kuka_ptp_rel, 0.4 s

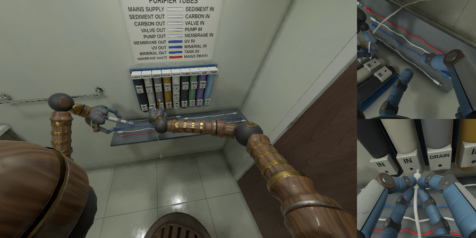R joints -2 73 -98 91 5 -61 -124, 726 371 1001, 76 51 -40, -1 -60 -80, 8, tips 0 -13 178, 13 3 178, -3 14 178, -14 -1 179. L joints 91 39 -50 123 75 -113 6, 510 518 1046, 43 -36 -83, -89 -5 -45, 25, tips 0 22 179, 146 0 158, 0 -22 179, -146 0 158. Torso joints 338. Base. Head 15 44. Camera 115 26 1586, 69 19 -70, 26 -97 0

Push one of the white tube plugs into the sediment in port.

R: PTP_REL {A1 -0.78, A2 -0.17, A3 -0.19, A4 -0.66, A5 -0.10, A6 1.17, A7 -0.18}
R: GRIP(0.0)
L: GRIP(25.6)
